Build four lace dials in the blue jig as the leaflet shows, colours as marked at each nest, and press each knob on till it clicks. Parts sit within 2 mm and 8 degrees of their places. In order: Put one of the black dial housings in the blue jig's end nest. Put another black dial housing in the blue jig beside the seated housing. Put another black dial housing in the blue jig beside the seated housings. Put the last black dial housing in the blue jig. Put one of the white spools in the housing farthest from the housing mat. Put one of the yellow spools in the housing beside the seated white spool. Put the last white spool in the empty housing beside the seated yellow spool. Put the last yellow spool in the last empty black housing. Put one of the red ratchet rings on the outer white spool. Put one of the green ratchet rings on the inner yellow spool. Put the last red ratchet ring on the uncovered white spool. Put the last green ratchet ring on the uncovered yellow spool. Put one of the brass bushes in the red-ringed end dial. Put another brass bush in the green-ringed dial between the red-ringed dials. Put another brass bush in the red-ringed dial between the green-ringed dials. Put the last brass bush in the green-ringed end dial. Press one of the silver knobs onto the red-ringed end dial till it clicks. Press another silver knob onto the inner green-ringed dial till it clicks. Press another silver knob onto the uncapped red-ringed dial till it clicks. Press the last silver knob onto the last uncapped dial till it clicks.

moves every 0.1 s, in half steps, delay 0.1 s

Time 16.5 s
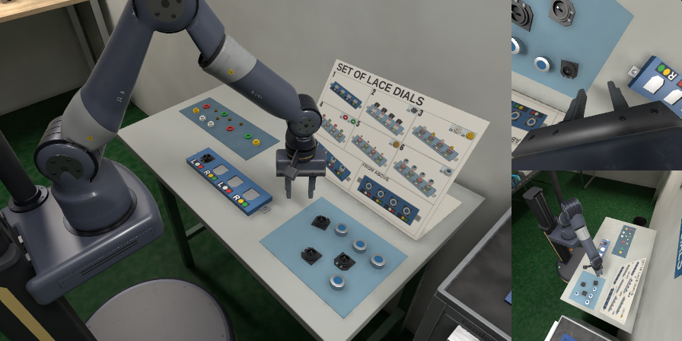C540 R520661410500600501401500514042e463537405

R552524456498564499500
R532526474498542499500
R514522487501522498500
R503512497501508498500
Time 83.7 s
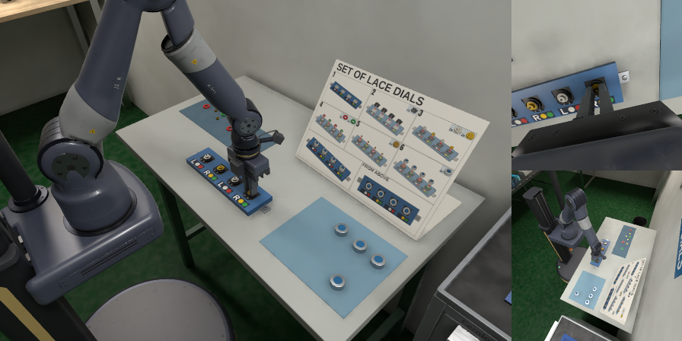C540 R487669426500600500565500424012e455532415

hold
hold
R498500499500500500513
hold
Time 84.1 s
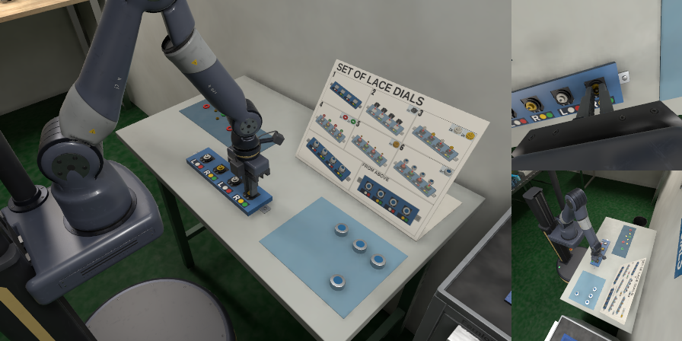C540 R487669426501600501565500424012e455532415

hold
R501500498
hold
hold
hold
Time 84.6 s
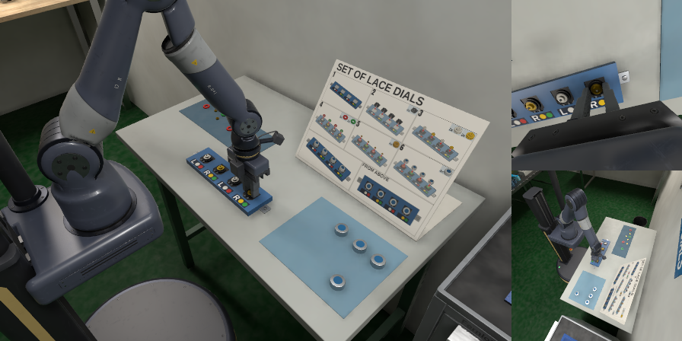C540 R487669426500600500565500424025e455532415

R499482502
R498464508
R492460531
R485470556500500500511
R482480582
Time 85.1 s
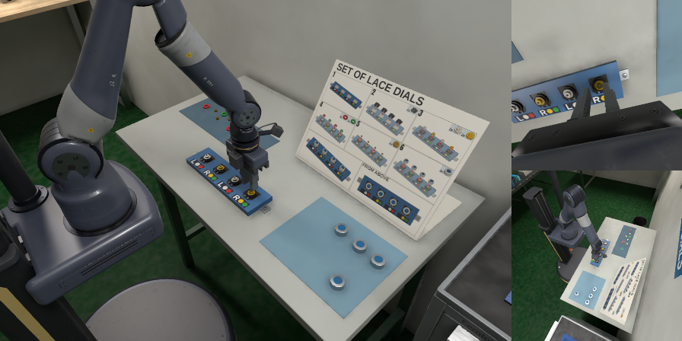C540 R486662431501600500565500424025e448528417

R478490596
R476496603
R476498603
R477500606
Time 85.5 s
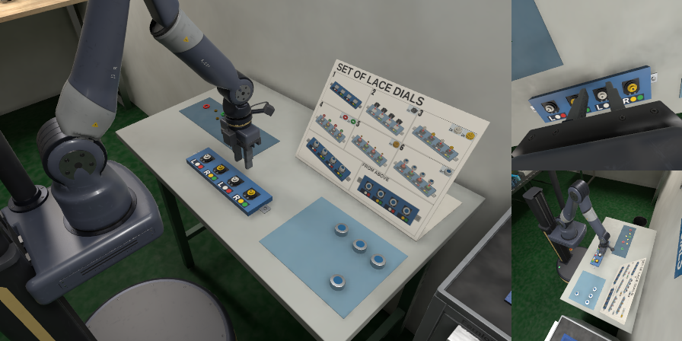C540 R482661449501600500565499424036e445529425

R478500604
R476500603
R476498601
R478498602
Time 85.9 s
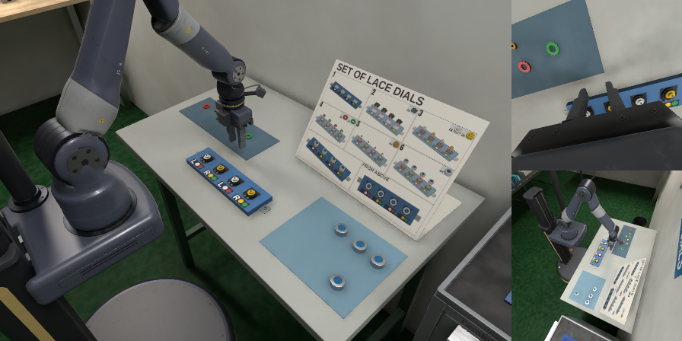C540 R477661472501600500564499424036e441533438

R478500602
R476504603
R477508597
R482518582
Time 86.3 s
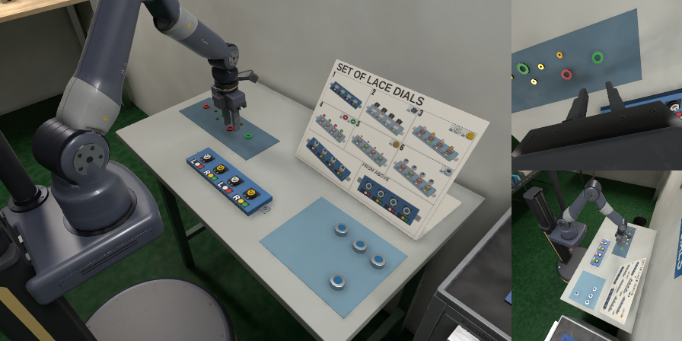C540 R472661498501600500564500423036e438541452

R485528560
R492528535
R497522512
R500512500
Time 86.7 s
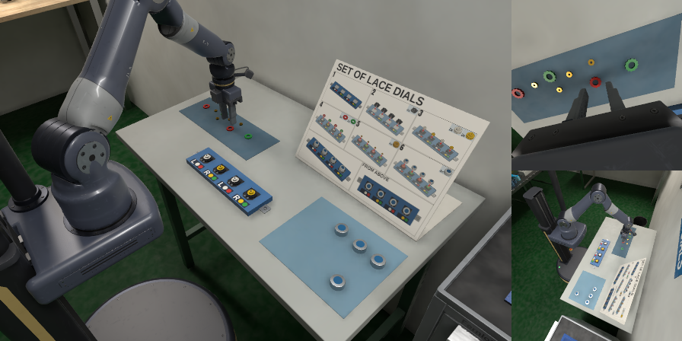C540 R469667509501600500564500424036e438547458

hold
R501498498
hold
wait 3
R499498496
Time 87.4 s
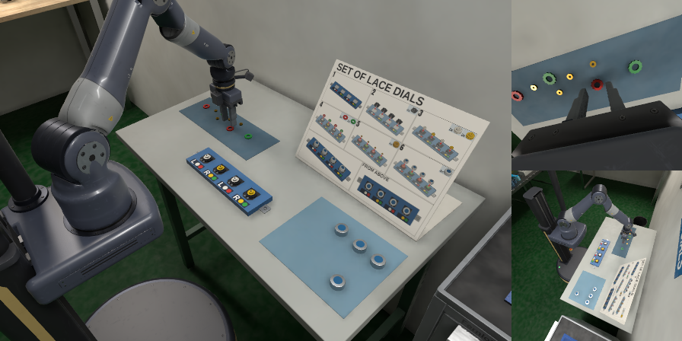C540 R469668510501600501564500424036e438548459

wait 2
R501498498
hold
R501504498
R499514498
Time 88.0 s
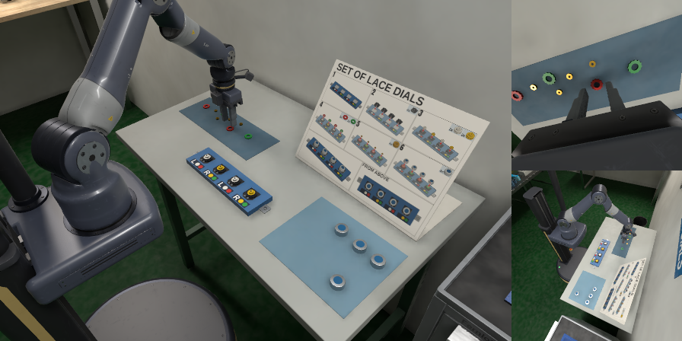C540 R469668510501600501564500424036e438548459

R499522498
R501524498
R501518498
R501512498
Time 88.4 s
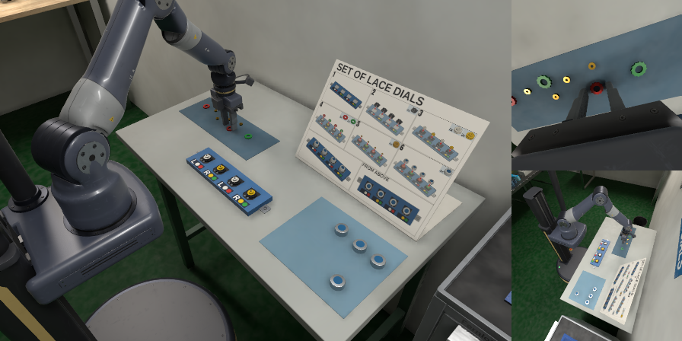C540 R469673510501600501564500424036e439551461

hold
R501500498
R499498498502500501486
hold
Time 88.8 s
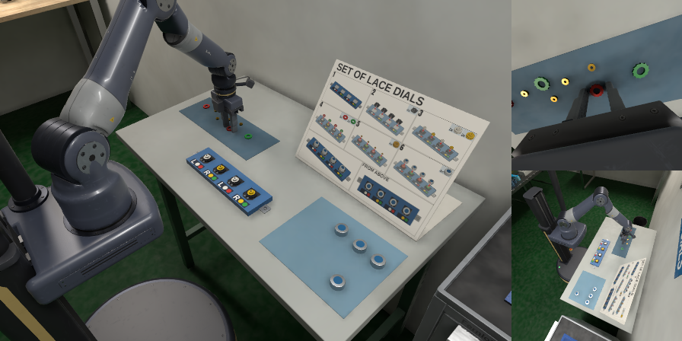C540 R469674510501600501564500424036e440552461

hold
hold
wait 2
R501482498
R499462496
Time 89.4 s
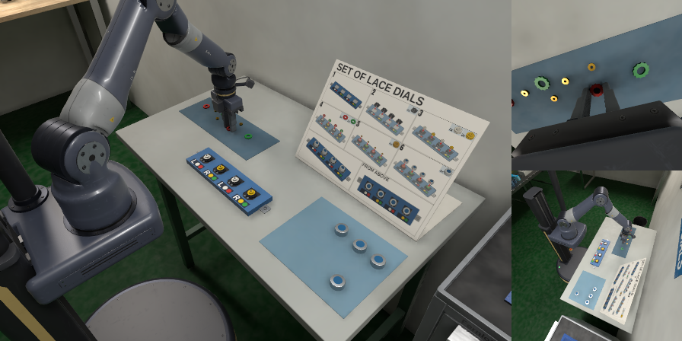C540 R469674509500600501564501424025e440551461

R495448482
R489444466
R479452440
R470470419
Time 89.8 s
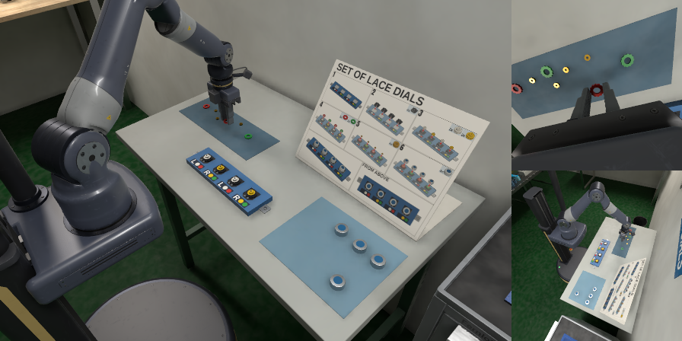C540 R468663505501600502564501424025e437544456

R469484409
R468494404498500499500
R466500404
R466502404
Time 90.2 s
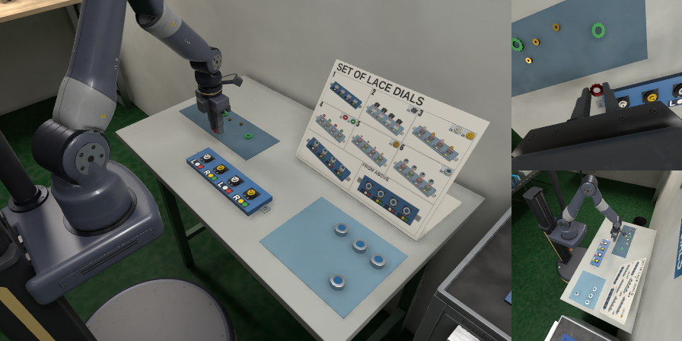C540 R459661482501600501565500424025e432531442

R472504420
R478506436
R485508456
R492508475
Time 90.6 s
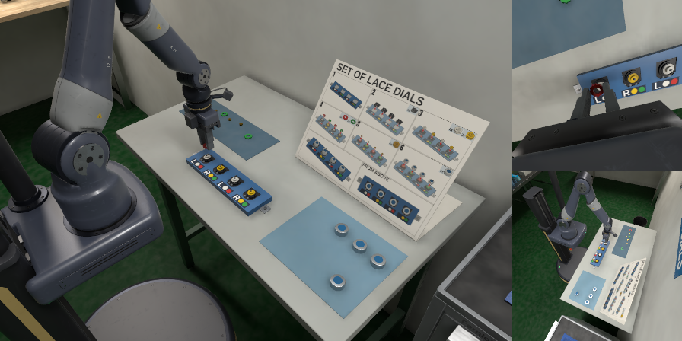C540 R455662469501600501565500424025e431528437

R495506488
hold
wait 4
R500500500
hold
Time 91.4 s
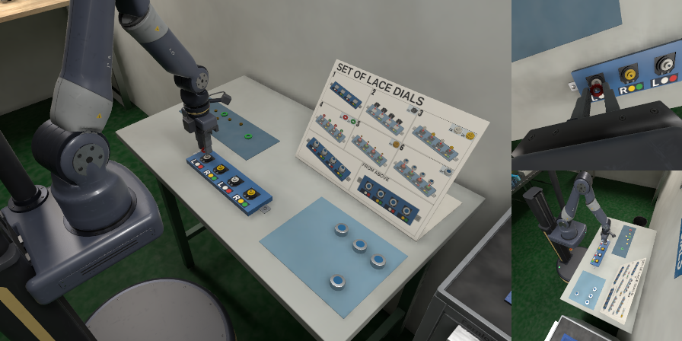C540 R454663467501600501565500424025e431528437

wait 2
R501510498
R501520498
R501520498
R500518500
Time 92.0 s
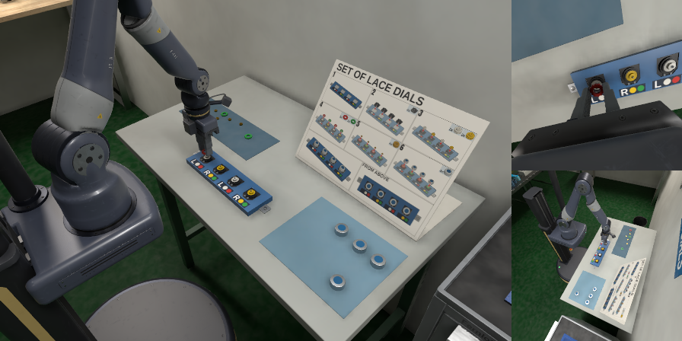C540 R454666467501600501565500424025e433530439

R500512500
R501508498
R501504498
R501502498
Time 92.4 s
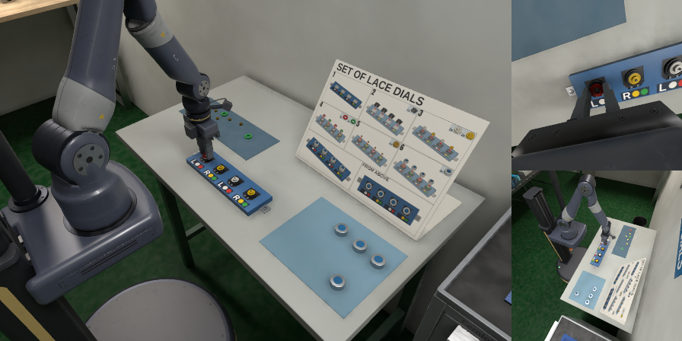C540 R454668467501600501565500424025e434531441

hold
R501500498
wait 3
R498500499500500500511
hold
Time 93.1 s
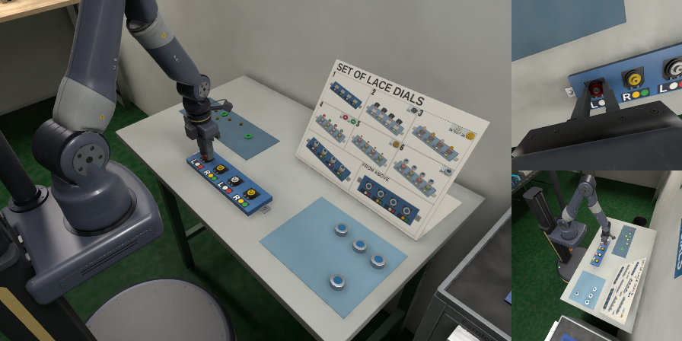C540 R454669467501600501565500424025e434531441

R501500498
hold
hold
hold
